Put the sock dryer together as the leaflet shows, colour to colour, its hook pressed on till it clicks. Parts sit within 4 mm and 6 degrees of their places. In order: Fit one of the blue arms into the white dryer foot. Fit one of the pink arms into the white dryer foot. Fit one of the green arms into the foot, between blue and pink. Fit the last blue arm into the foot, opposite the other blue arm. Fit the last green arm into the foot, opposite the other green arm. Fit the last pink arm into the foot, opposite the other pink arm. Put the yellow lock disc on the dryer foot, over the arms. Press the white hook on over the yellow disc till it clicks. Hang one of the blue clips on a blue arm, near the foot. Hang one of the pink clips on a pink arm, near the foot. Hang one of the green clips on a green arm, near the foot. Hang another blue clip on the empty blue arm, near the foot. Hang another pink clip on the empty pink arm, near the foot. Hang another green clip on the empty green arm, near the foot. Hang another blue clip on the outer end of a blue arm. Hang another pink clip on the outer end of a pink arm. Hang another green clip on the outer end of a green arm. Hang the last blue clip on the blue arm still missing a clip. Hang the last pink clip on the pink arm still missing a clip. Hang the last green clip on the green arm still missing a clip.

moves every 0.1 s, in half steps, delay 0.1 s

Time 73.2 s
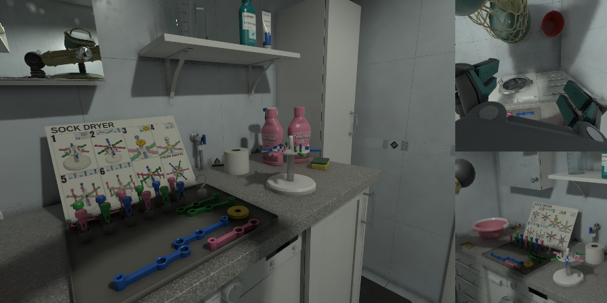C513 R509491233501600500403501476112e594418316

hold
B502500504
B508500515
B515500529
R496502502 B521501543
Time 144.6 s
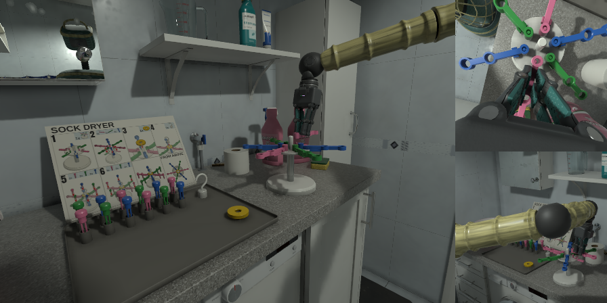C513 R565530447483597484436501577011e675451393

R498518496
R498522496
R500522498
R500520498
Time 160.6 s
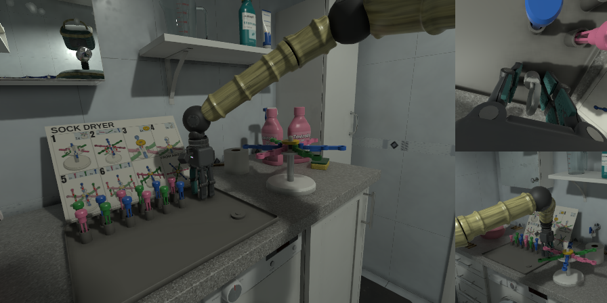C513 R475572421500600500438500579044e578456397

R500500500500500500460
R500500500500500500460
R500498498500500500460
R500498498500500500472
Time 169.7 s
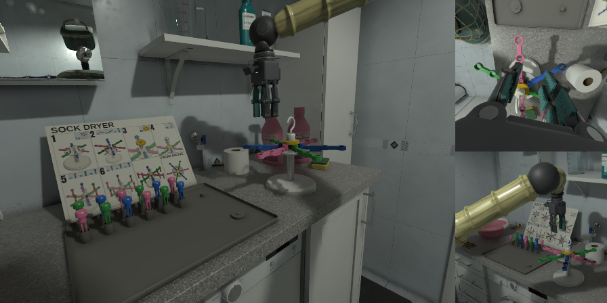C513 R523513425501600500469500595044e630421393

R389544461500562502500
R389546461500560502500
R389548461500560502500
R391550463500558504500e379500478
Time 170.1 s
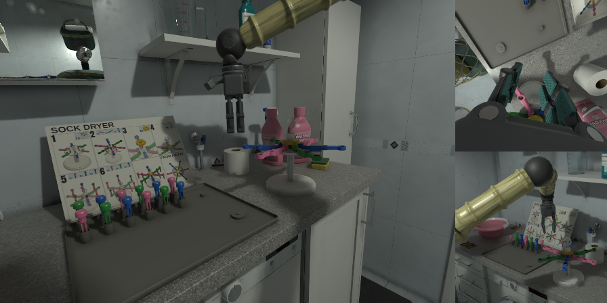C513 R498523417501600499515500599044e603420391

R393552463502554504500e382508476
R395554462502550502500e384522476
R401558468500542502500e392530477
R410560471500534502500
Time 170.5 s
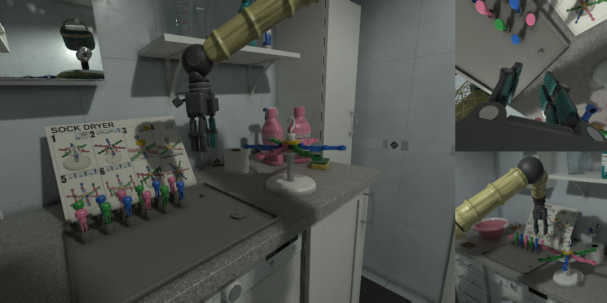C513 R475534409501600500552500585044e577425386

R433556478500522502500
R456550483500512502500
R477538493502508504500
R492526499502504502488
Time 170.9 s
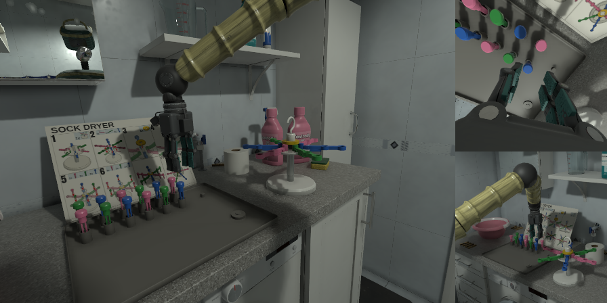C513 R461546405501600499564500577044e565432383

R498514500
R500508500
hold
hold
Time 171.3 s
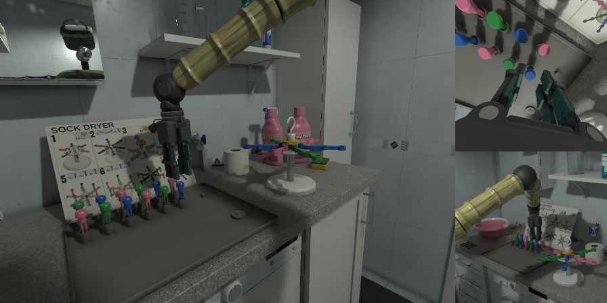C513 R461549405500600500565500576032e564433383

hold
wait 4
R502500500
hold
hold
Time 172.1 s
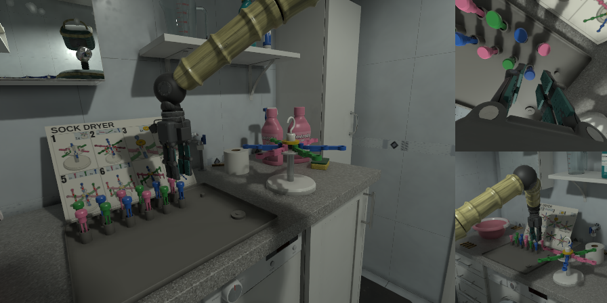C513 R461549405500600500565500576032e564433383

hold
R500512496
R497524492
R497528494
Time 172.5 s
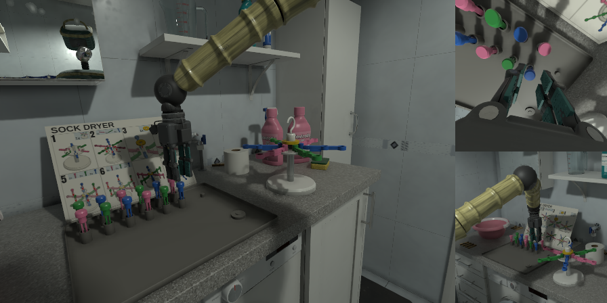C513 R461552404500600500565500576032e563434384

R500524498
R502518500
R500510498
hold
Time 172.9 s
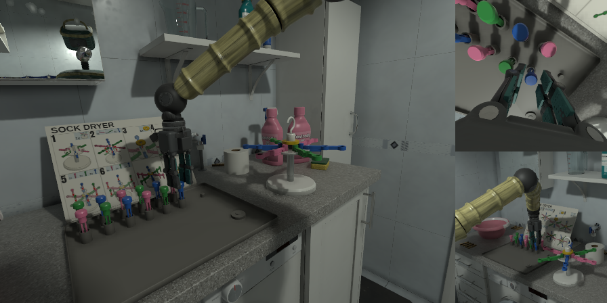C513 R461556404500600500565500576032e562436384

hold
R500500500500500500468
hold
hold
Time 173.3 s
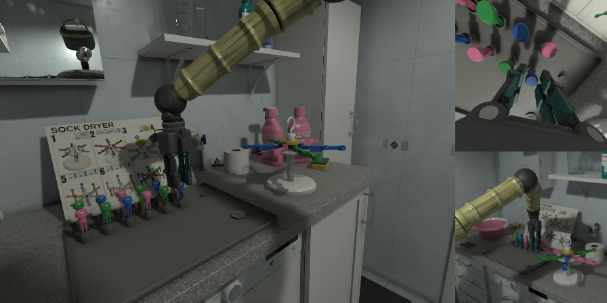C513 R461556404500600500565500576021e562436384

hold
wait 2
R500482498
R500460498
R502442500
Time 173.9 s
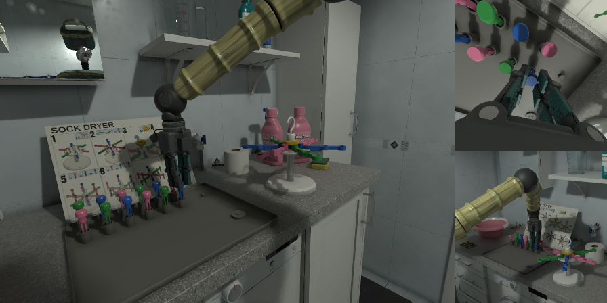C513 R461554404500600500565500576021e563434384

R510434501
R535428506500504500500e544448497
R562426511500510500500e566436500
R588428514498516500500e587434504
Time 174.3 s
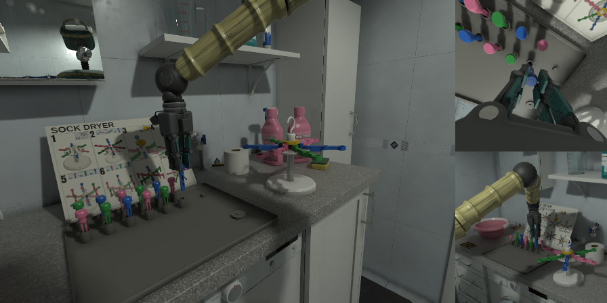C513 R466539405500600501567500574021e573423383

R605434516498522500500e599436504
R613444519498526498500
R613450519500530498500
R617454518500532498500
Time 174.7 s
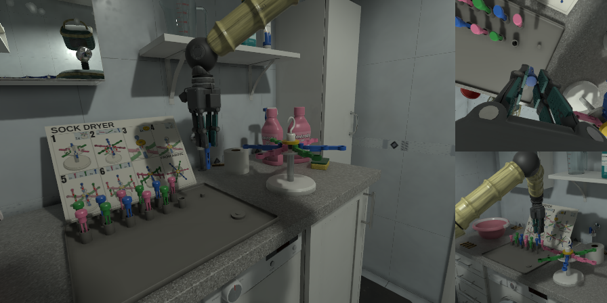C513 R489525408499600500579501562021e596410383

R619456518498534498500
R619458518498536498500
R619460520500538498500
R619464520500538498500e600464474
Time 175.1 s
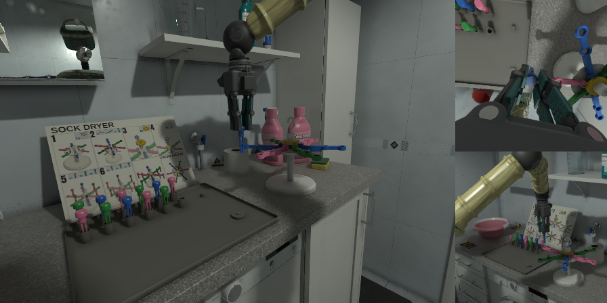C513 R515516412499600500592501539021e620401381

R621464518500538498500
R623466517500536496500
R623468519500536496500
R621474522500534498500
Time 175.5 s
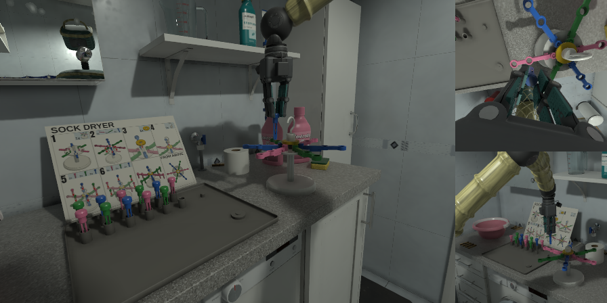C513 R541508416499600500599501512021e644396374

R617480520500530498500
R607488515500524498500
R592498513500520498500
R574510511500514496500
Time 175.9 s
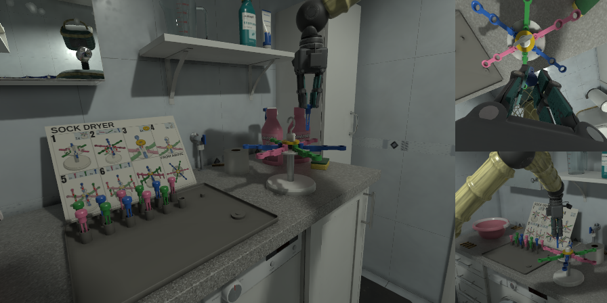C513 R566505420499600500600501491021e664397367

R556520509500508496500e529504488
R533524506500506498500
R514520502
R506512499
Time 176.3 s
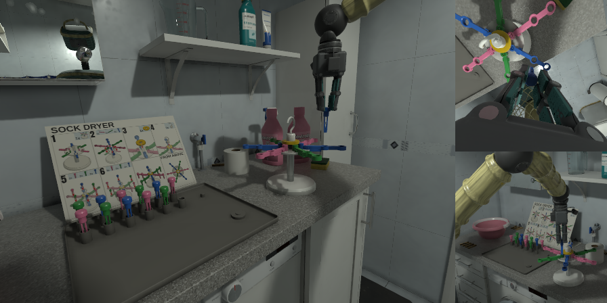C513 R576509422500600500599500485021e669398366

R502508500
hold
hold
hold
